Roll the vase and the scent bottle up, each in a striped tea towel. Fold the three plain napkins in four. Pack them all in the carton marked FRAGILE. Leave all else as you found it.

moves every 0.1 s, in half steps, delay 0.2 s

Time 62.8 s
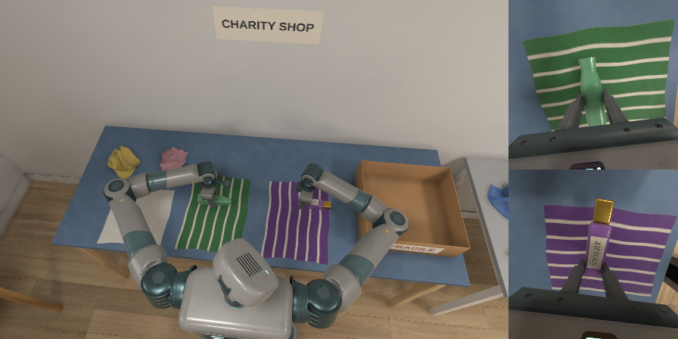C557 R552835418496600501483500401040e624777367 L449843426500600500490500401045e370769395

R492494503499492496500e486484518
hold
hold
hold
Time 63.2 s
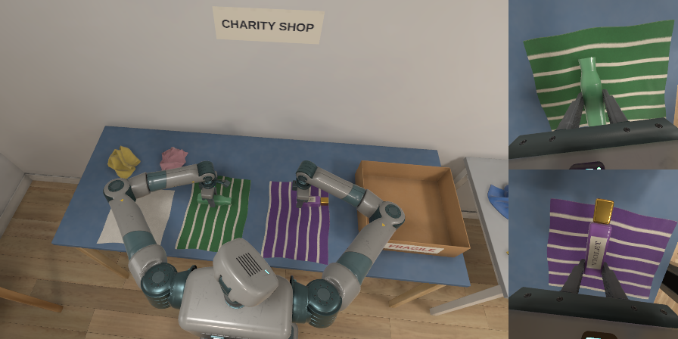C557 R550834420500600500490500400040e621773372 L449843426500600500490500401045e370769395

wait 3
R500498500499500498500
R501498502
hold
hold
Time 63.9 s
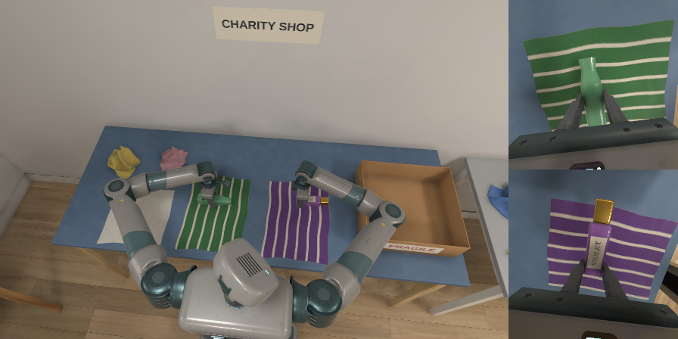C557 R550835420500600500490500400040e620772373 L449843426500600500490500401045e370769395

R500496497
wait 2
R494498499
R481502501502500503500
R466510505503500508500 L500500500
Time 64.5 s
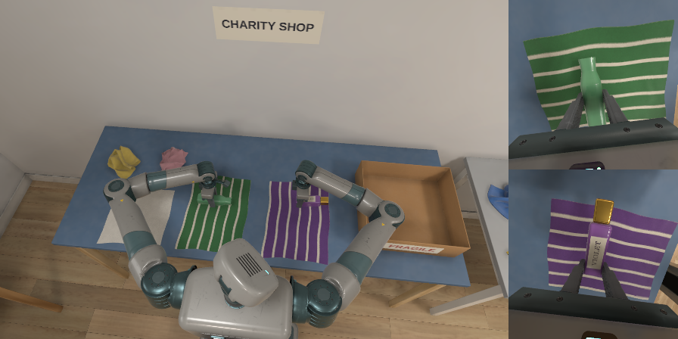C557 R550835420500600500490500400040e620772373 L449843426500600500490500401045e370769395

R453518507501500512500 L501504502502498499500
R447526509502502516500 L503508500
R449532508503502518500 L503514500
R456538505503500518500 L502518499
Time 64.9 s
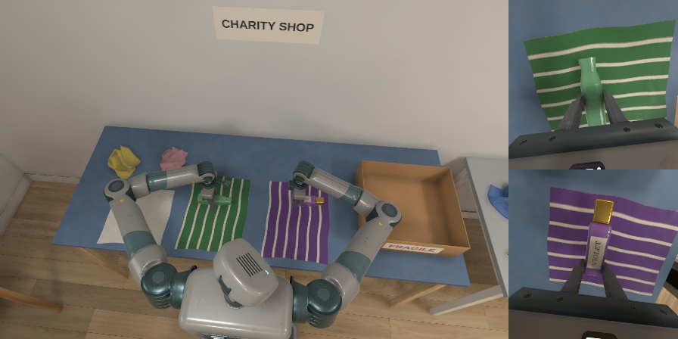C557 R542838422493600500490500400040e617776374 L449844426500600500491500400045e370769395

R467542502503500518500 L502520499
R478544501502500513500 L500524497
R488546501 L500530497
R494542499 L500530497
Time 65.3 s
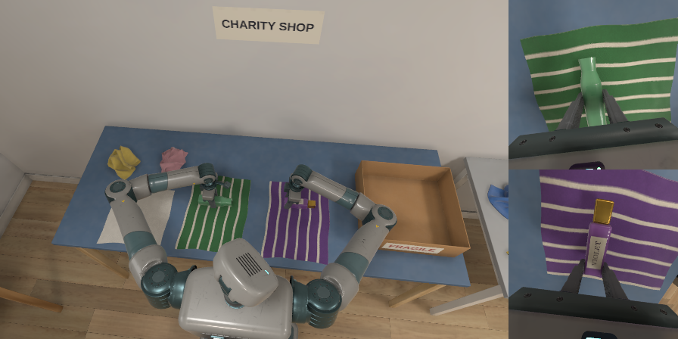C557 R536846423482598502490500401040e617783372 L449848426500600500491500400045e371772395

R499534498 L499526498
R499520498 L499516498
R500508497
hold
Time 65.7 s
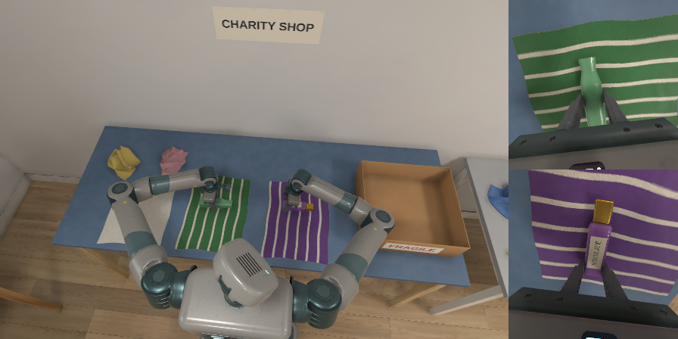C557 R535853423481598502490500401040e616787371 L449854426500600500491500400045e371775394

hold
hold
hold
L502498499
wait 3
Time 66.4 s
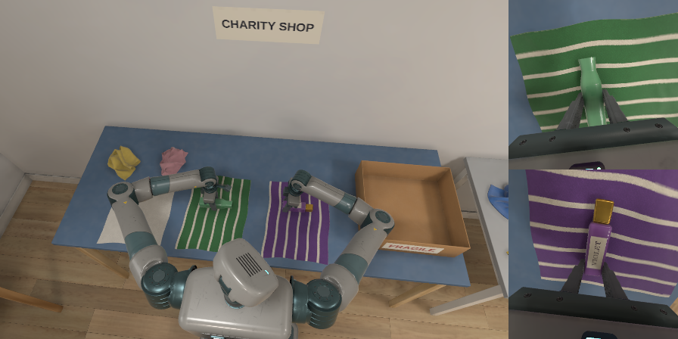C557 R535853423481598502490500401040e616787371 L449854426500600500491500400045e371775394

R500500497 L500500497
R499502498 L500502497
R499506498 L500504497
R499506498 L499504498
L499502498
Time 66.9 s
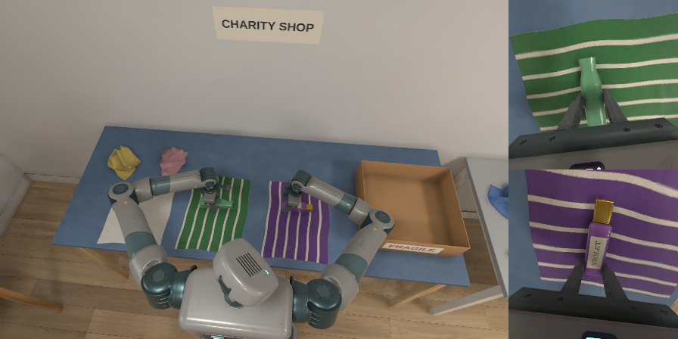C557 R535854423481598502490500401040e616787371 L450855426500600500491500400045e371775394

hold
hold
R500500497500498500500 L500498497
R502502496 L499500498498502501500
hold
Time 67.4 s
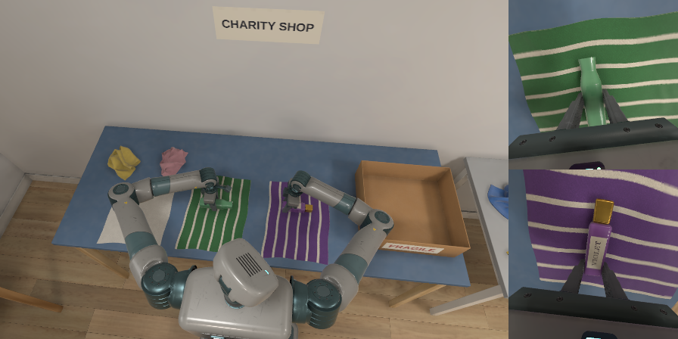C557 R535855423481598502490500400040e616788371 L449856426500600500491500400045e371776394

R500500497
R500500497498500501500 L500498497
hold
hold
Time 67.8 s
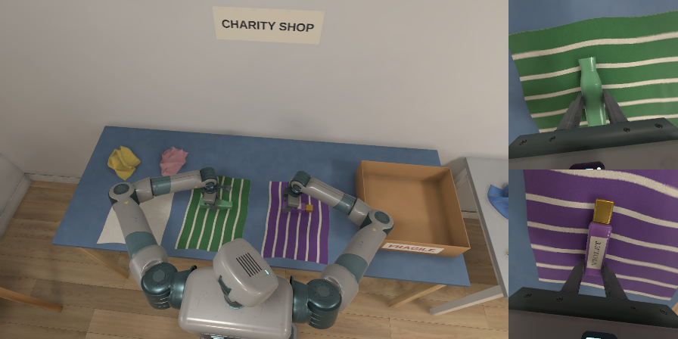C557 R535856423481598502491500400040e616788371 L449856426500600499490499401045e372776394

R499500498500500500500
R500496497 L499498498
hold
hold
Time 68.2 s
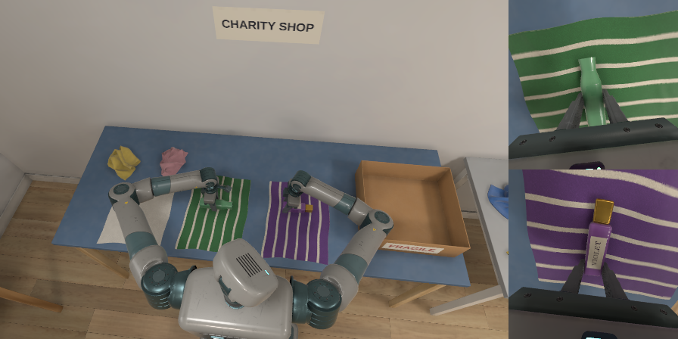C557 R535856423481598501491500400040e616788371 L449856426500600500490500401045e372776394

hold
hold
R499498498500500500522 L500500497500500500521
hold
hold
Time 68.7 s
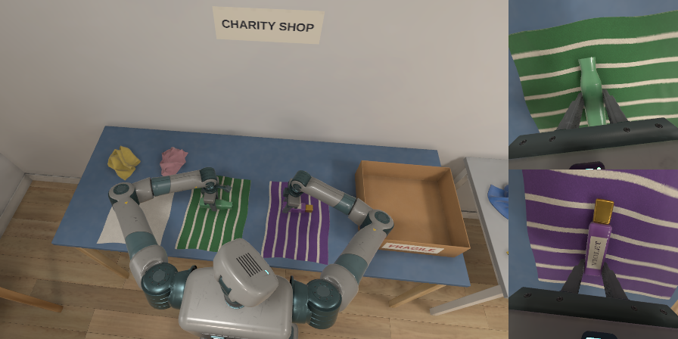C557 R535855423481598501491500400040e616788371 L449856426500600500490499401045e372776394

hold
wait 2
R502488499500500497500 L499484498
R502474499501500494500 L500470500
R503454498501500492500 L500452500503498500500
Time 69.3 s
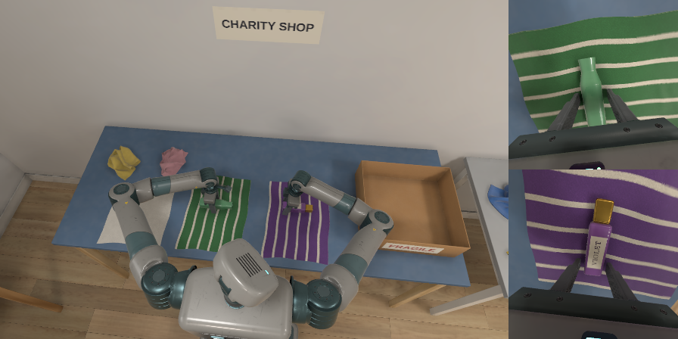C557 R535855423481598501491499400062e616788371 L449856426500600499490499401066e372776394

R506442498499500488500 L500442497
R510444497498502487500 L500438497
R513456500498502487496 L500442500500500500497
R517472503500500490500 L500452500
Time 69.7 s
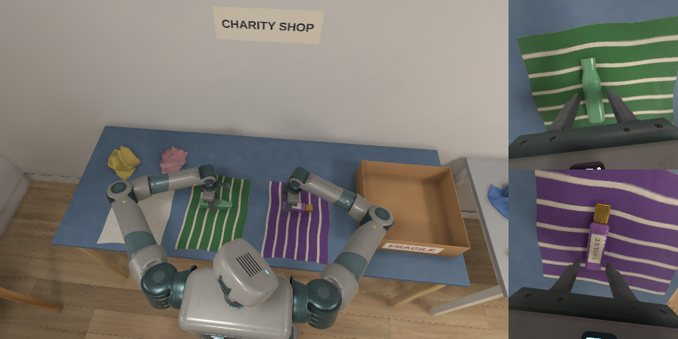C557 R536846423488599501490500400062e614782374 L449846426500600501491501400066e371771395

R523482508500500493497 L502460499
R530490513499500496500 L502466499
R537492520499500496496 L503468500500500500495
R547492527499500496500 L502470503
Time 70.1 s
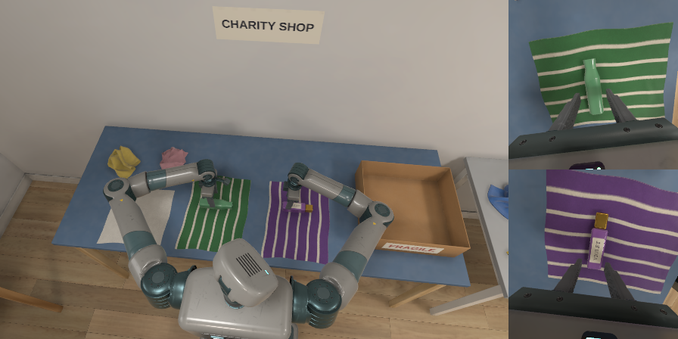C557 R540843425493600501490500400055e614779376 L449839426500600500491500400063e370767395

R555492531501500494497 L502472503
R563494538501500494500 L502476503
R568496542501500494496 L502478503500500500495
R576496549 L502480503
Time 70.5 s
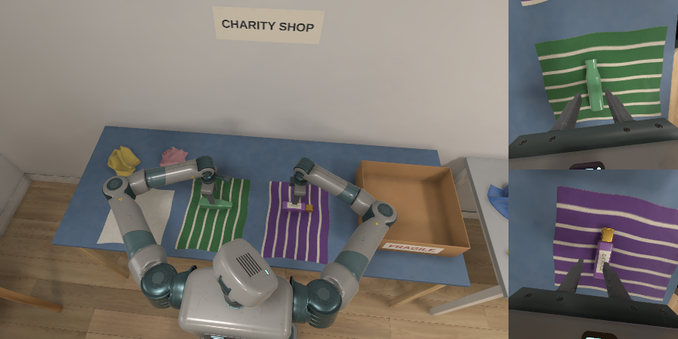C557 R548842429495600500490500400048e616778375 L450834427500600500491500400058e370766396

R581496552499500496500 L504484505
R583496555 L505488504
R581496552502500496496 L505490504500500500497
R568496544502500496500
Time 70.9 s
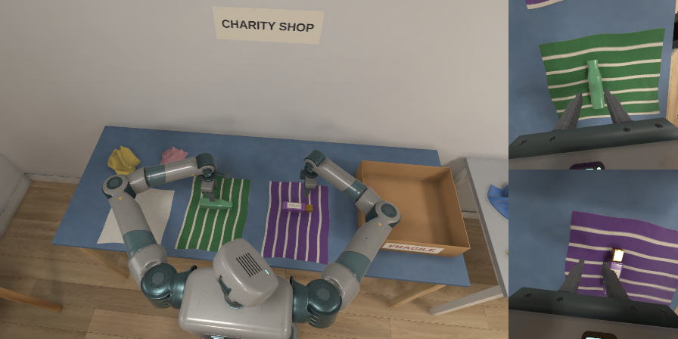C557 R561841439498600499490499400044e618775374 L450831428500600501491501400053e371764396

R551496532e496486508 L501496502
R529496519 L500498500
hold
R503498500
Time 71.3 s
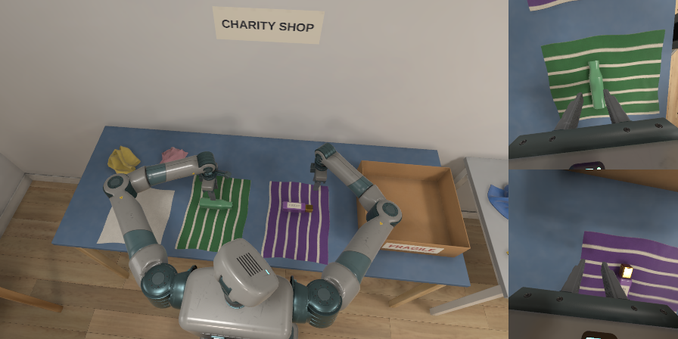C557 R573841447499600500490500400040e619773374 L451831429500600500491500400050e372763397

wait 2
L500498497
L505498494499500498500e505496504
L513498488496502495500e505496504
L523498481494502492500e506490505
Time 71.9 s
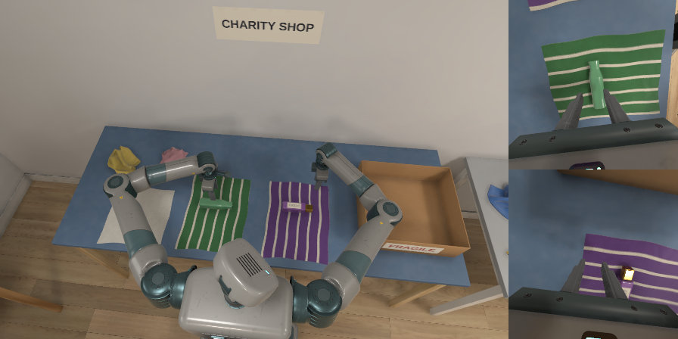C557 R574841447500600500490500400040e619772374 L451831429500600500491500400050e372763397

L534496472490502490500e514492509
L547494463485502486500e516490511
L558492454483504483500e520488513
L565490447480504480500e520484513
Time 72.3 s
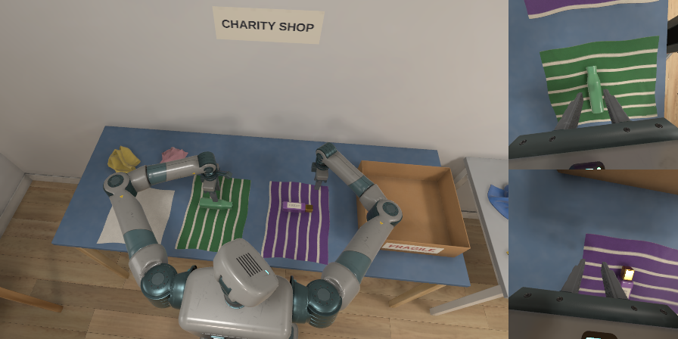C557 R574841447500600500490500400040e619772374 L456830426505600496489496401050e373761398

L574484438476502478500e520484513
L580478433473500473500e522484513
L587472429470498473500e523476515
L593462427467494472500e523474515
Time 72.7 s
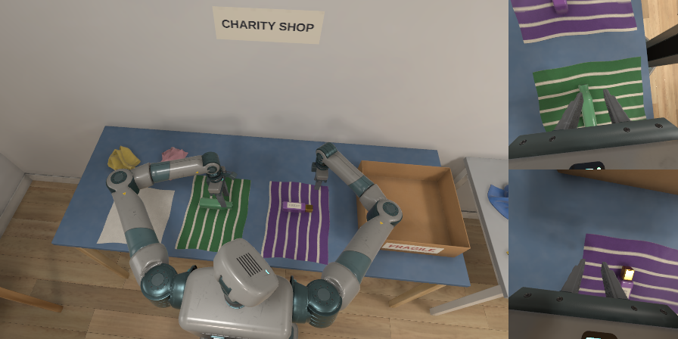C557 R574841447500600500490500400040e619772374 L468829416517597482486485402050e377758400

Re495502504 L596454424464490472500e529472516
L600444426461486471500e529472516
Re495502504 L601438431460484470500e531470515
L600432441459478471500e532468513
